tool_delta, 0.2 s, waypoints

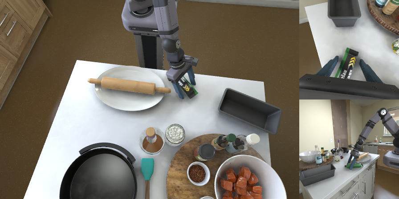R 149 788 376, 34 89 -29, -65 0 -76, 86. Camera 807, -4 92 38, 100 5 0

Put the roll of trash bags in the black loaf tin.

R487490493496500509500
